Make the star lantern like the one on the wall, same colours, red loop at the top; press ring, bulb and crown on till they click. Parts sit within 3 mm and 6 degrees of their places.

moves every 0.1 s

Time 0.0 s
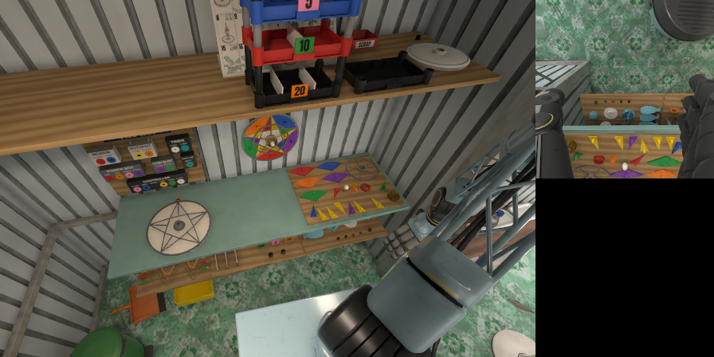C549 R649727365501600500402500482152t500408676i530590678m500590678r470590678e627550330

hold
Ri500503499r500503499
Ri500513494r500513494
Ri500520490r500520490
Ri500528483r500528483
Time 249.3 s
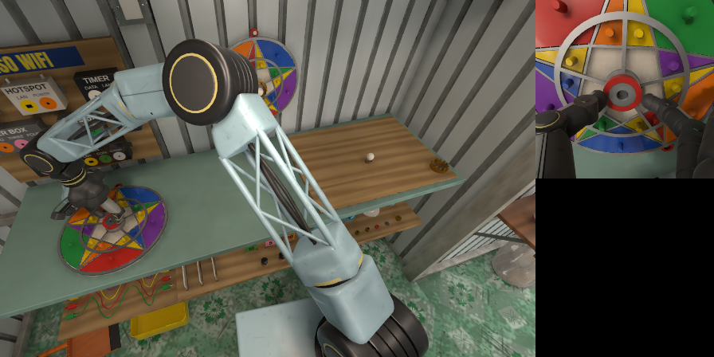C549 R379666359499600501405499531045t500465676i530620661m500533678r470620661e484549342

R500500500i500503497r500503497
R500498500t500501500i500505496r500504496
R500495500r500502498
R500487500
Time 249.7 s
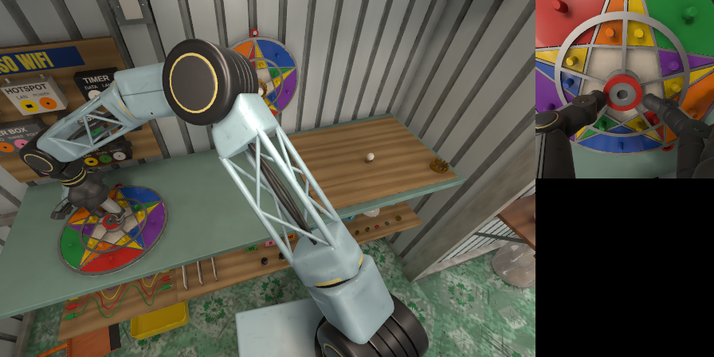C549 R379666359499600501405499531046t500464676i530624657m500534678r470624657e484549342

R502479500e507493499
R510467503
R521461507
R540468513
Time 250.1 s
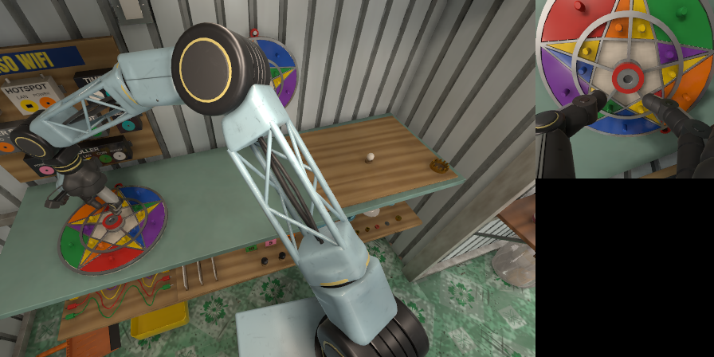C549 R384653360499600502405499531046t500464676i530625657m500534678r470625657e491542340

R556482518
R566493521e550473500
R567497521
R567500521
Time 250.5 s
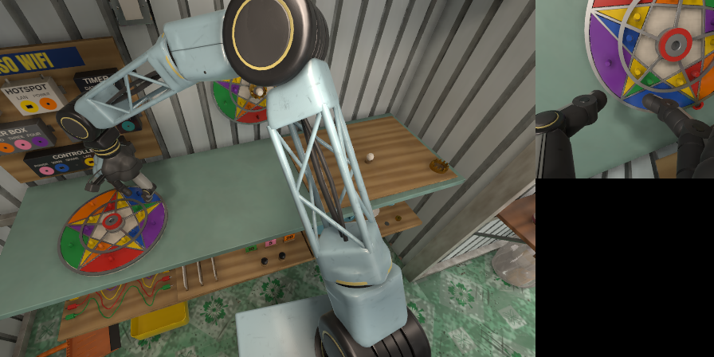C549 R409648368499600502405498531046t500464676i530625657m500534678r470625657e511530339

R567500521
R566500521
R566500521e541485491
R566500521
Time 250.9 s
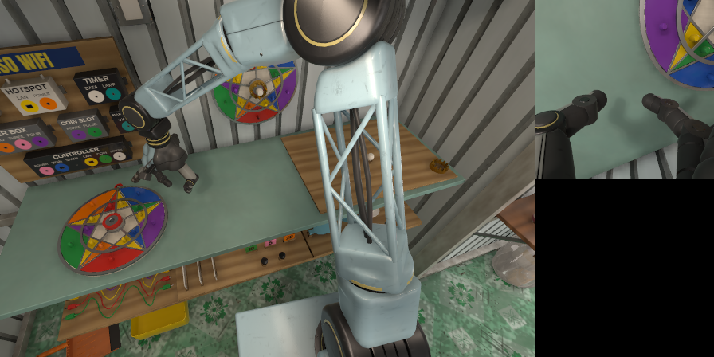C549 R438648377499600502405498531046t500464676i530625657m500534678r470625657e530521334

R566500522
R565500521
R566500521
R567500521
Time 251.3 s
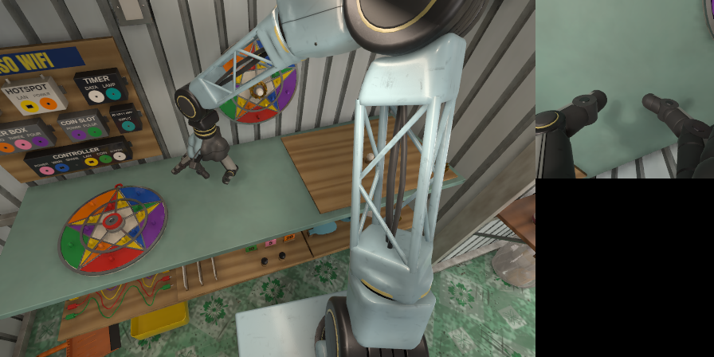C549 R467648387499600501405498531046t500464676i530625657m500534678r470625657e545516327

R566500521e529495489
R565500521
R566500521499500499500e515494485
R565500521e503492482
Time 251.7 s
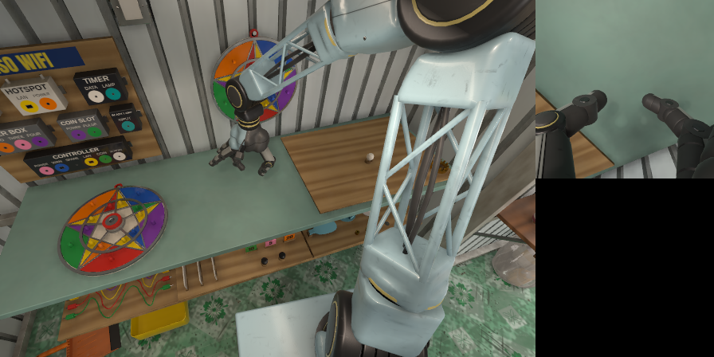C549 R495648395499600501405499531046t500464676i530625657m500534678r470625657e556513321

R565500521e499493485
R566500521e500495490
R566500521e501498494
R565500521e505501499
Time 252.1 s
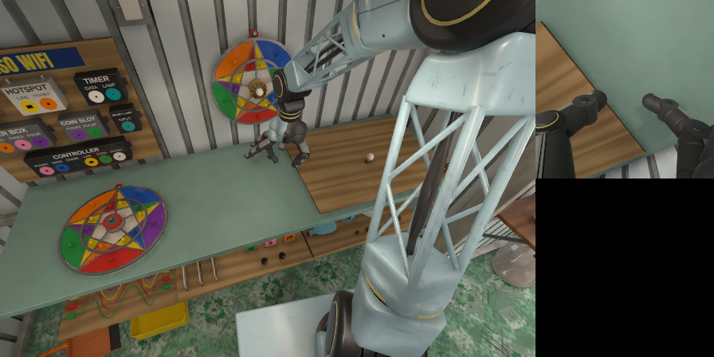C549 R524648404499600500405499531046t500464676i530625657m500534678r470625657e557511317

R566500521e505502503
R567500521e503503507
R565500521e506505510
R565500521500501499500e508506513
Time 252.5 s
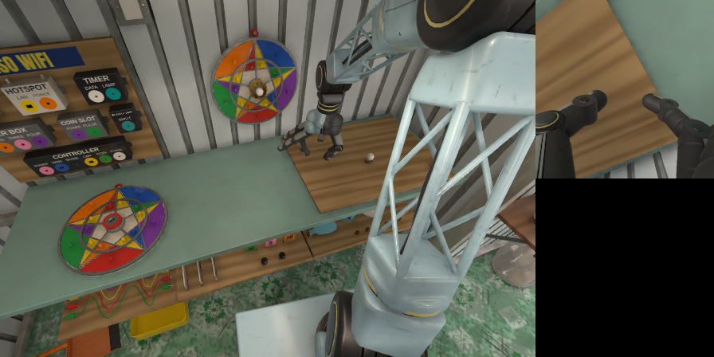C549 R552648413499600500405499531046t500464676i530625657m500534678r470625657e560512319

R566501521e509508516
R565501521e509510518
R566501521e511512520
R566501521e513513522
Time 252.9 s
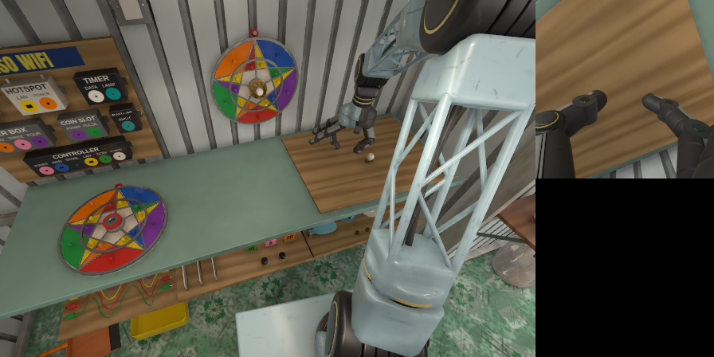C549 R581648422499600500405499531046t500464676i530625657m500534678r470625657e564517327

R564504520e512515524
R557512518e511518527
R545520515e510519526
R526523509e507515520
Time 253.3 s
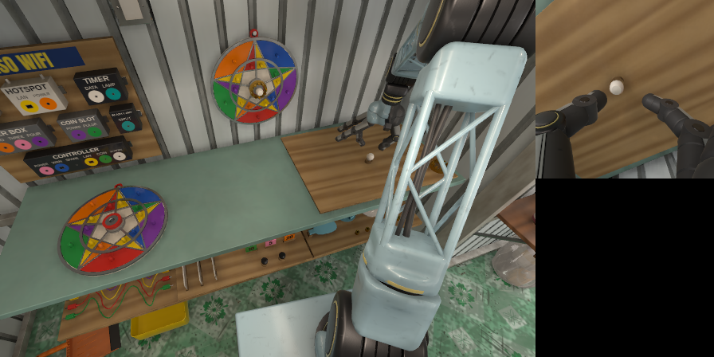C549 R605653430499600500405499531046t500464676i530625657m500534678r470625657e570524338

R509521503
R499513500
hold
hold
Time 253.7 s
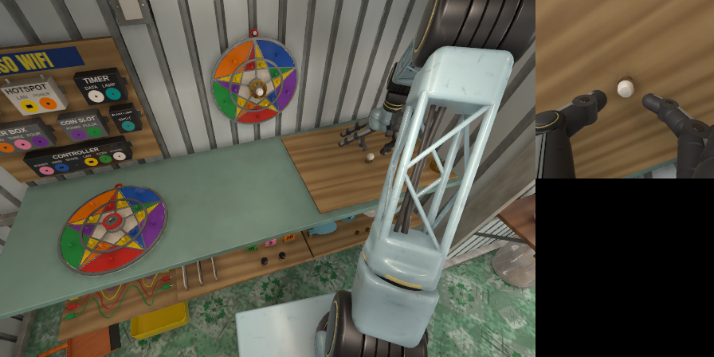C549 R608659431500600500405500531046t500464676i530625657m500534678r470624657e571527341

hold
R499506499t500502500m500499500
R499513499t500505500m500495500
R499517499
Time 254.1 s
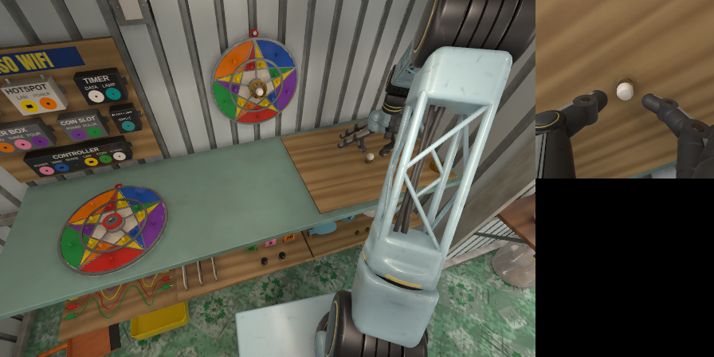C549 R608662431500600500405500531043t500466676i530625657m500532678r470624657e571527342

R499516499t500505500m500495500
R499512499t500505500m500495500
R500507500t500505500m500496500
R500503500t500505500m500496500
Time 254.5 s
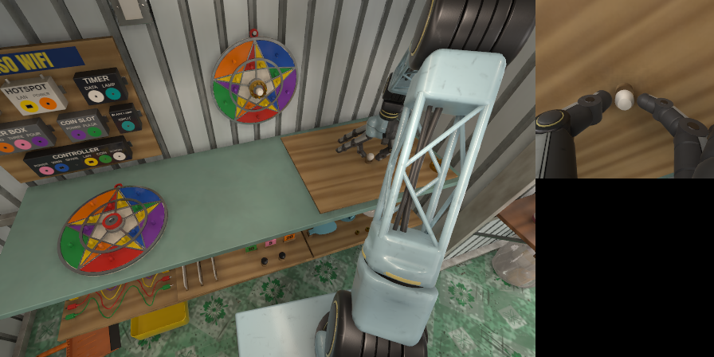C549 R607667430500600500405500531031t500472676i530625657m500526678r470624657e572529344

Rt500505500m500496500
Rt500505500m500496500
Rt500505500m500496500
Rt500499500m500499500
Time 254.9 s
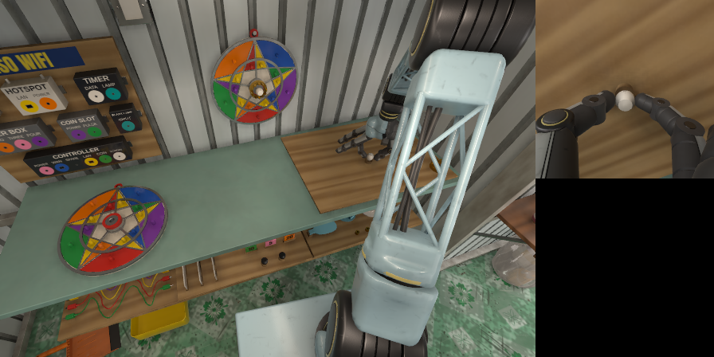C549 R607667430500600500405500531023t500476676i530625657m500523678r470624657e572529344

Rt500509496i500497503m500484494r500497503
Rt500519492i500493506m500469486r500493506
Rt500527487i500493506m500460478r500493506
R500498500i500492506m500462479r500492506
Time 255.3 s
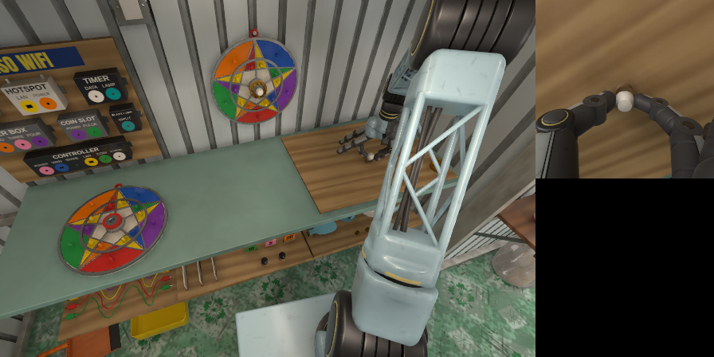C549 R607667430500600500405500531019t500478675i530619662m500520677r470619662e572529344

R500490500t500527488i500492506m500461479r500492506
R499479500t500526489i500492506r500492506
R494466498i500492505r500492505
R485459495i500492505r500492505
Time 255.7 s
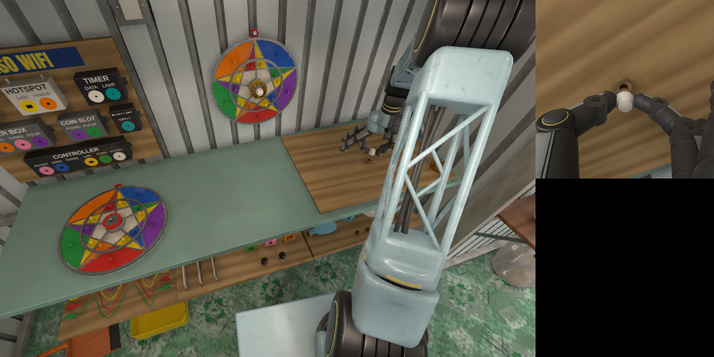C549 R606659430500600500405500531018t500478675i530610669m500520677r470610669e570526340

R469466490i500492505r500492505
R455479485i500492504r500492504
R447491483
R445496482
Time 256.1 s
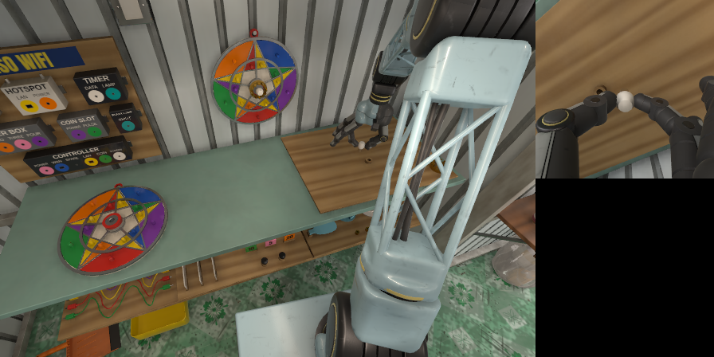C549 R589648425500600501405500531018t500478675i530600674m500520677r470600674e562518330

R445499483499500500500i500495502r500495502
R445500483
R444500482
R445500482
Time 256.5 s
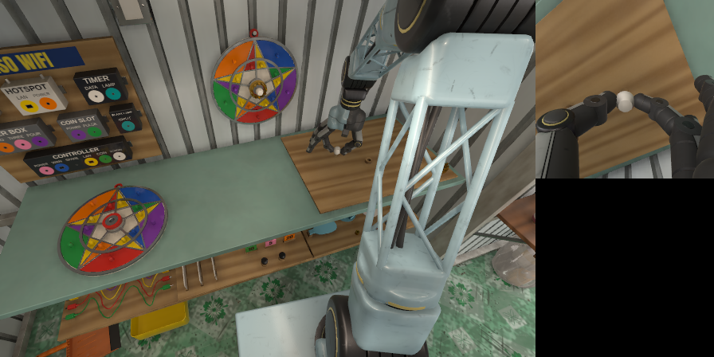C549 R565648417500600500405500531018t500478675i530596676m500520677r470595676e553513322

R445500482
R445499483
R445499482
R445500482
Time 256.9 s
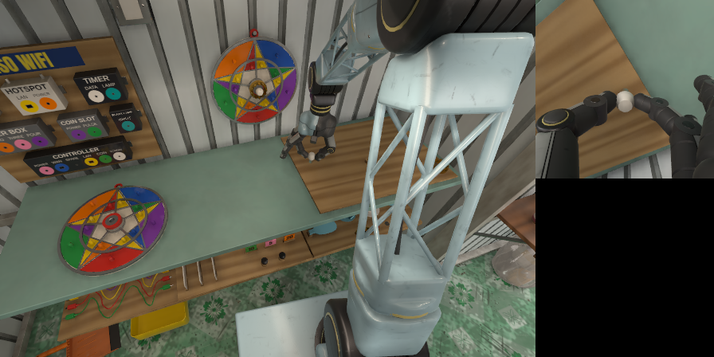C549 R541648410500600500405500531018t500478675i530595676m500520677r470595676e546511316

R445500482
R445500482
R446500482
R445500483
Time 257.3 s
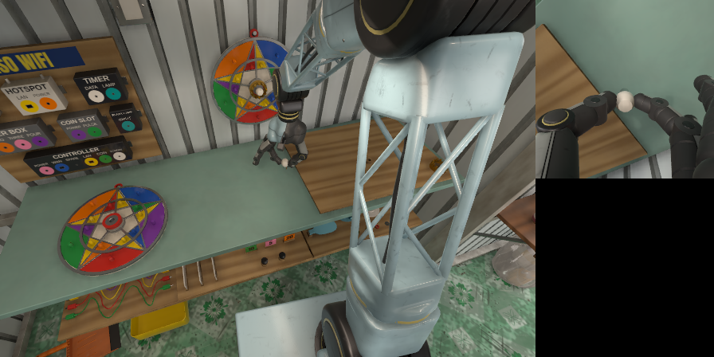C549 R517648402500600500405500531018t500478675i530595676m500520677r470595676e540509312

R445500483
R445500482
R445500482499499501500
R445499483
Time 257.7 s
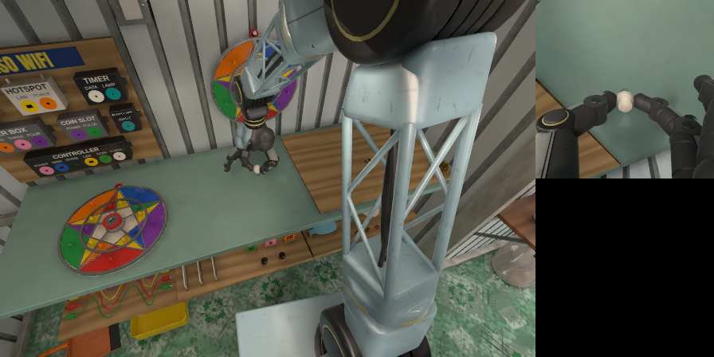C549 R493648394500600500405500531018t500478675i530595676m500520677r470595676e533510311

R445499483
R445500482500500501500e480503499
R445501482
R445500482
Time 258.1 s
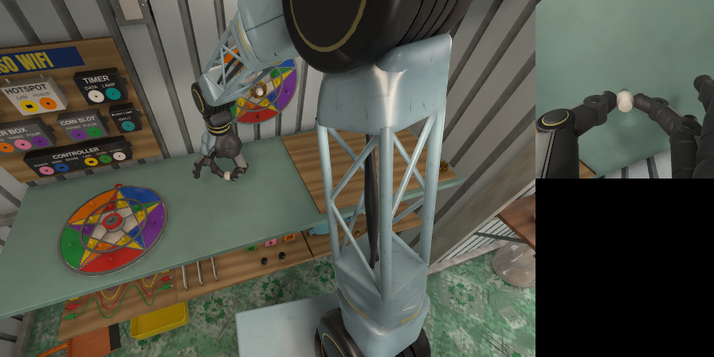C549 R469648387500600500405500531018t500478675i530595676m500520677r470595676e525511312

R446499483
R445499483500500501500
R445500482
R445500482
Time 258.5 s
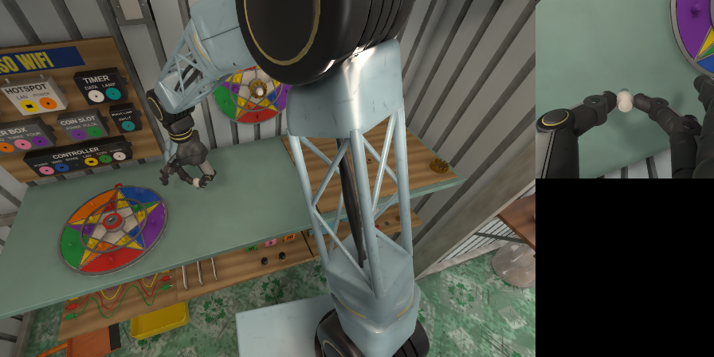C549 R445648379499600499405500531018t500478675i530595676m500520677r470595676e515515313

R445500482e480511511
R445500482e483513517
R446500483e483514518
R445500483e480516518
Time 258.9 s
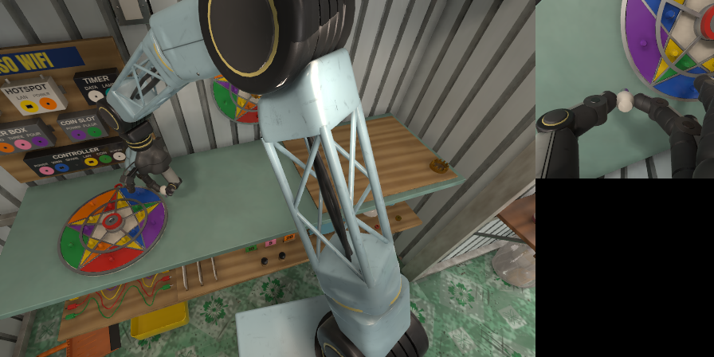C549 R421648372500600499405500531018t500478675i530595676m500520677r470595676e506520319

R444500482e480519520
R445500482e480522523
R445501483500500502500e478525523
R446504483e475528523
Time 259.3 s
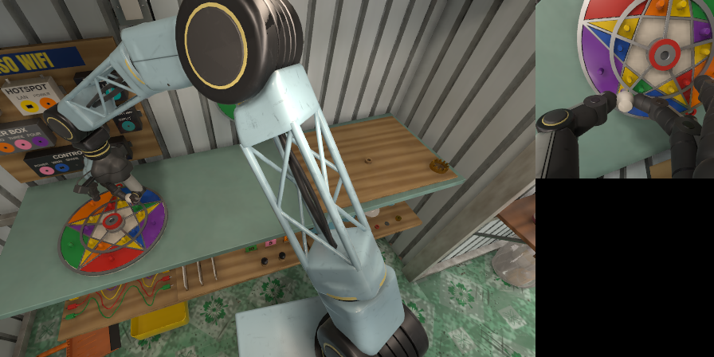C549 R397648364499600499405499531018t500478675i530595676m500520677r470595676e496530329

R450511484e474533525
R458519487e476535526
R476523493e484526519
R492521497
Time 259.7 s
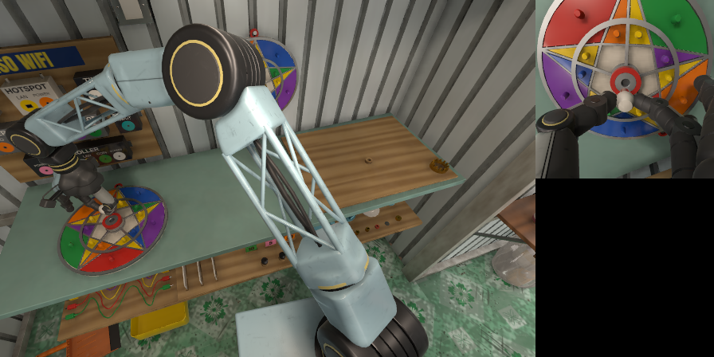C549 R380656359499600499405499531018t500478675i530595676m500520677r470595676e487543338

R500512499
R501505500
hold
hold
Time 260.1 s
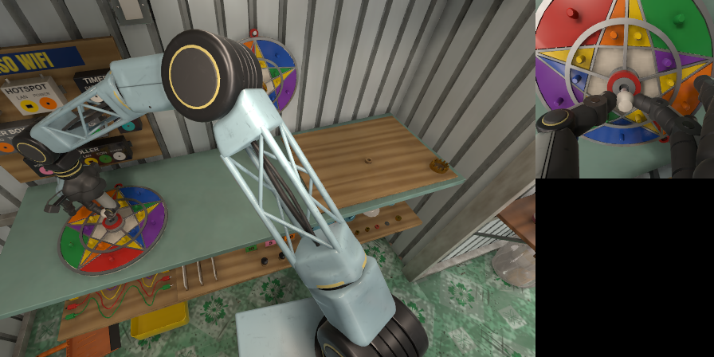C549 R380659358498600499405498531018t500478675i530595676m500520677r470595676e486544339

hold
hold
R501501499500500501500
R501503499
R501504500500500501500
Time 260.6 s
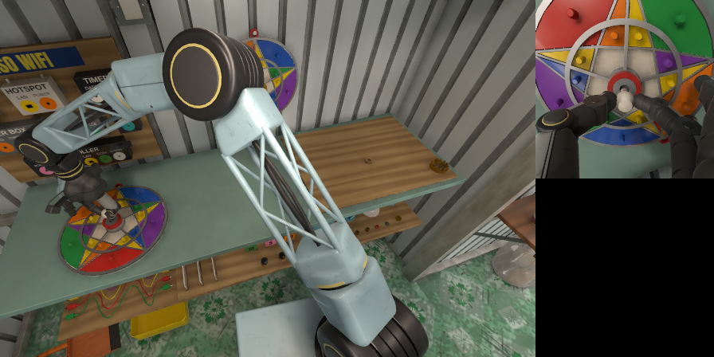C549 R380660358497600499405498531018t500478675i530595676m500520677r470595676e486544339

R500504500
R500504500
R500504500
R500504500
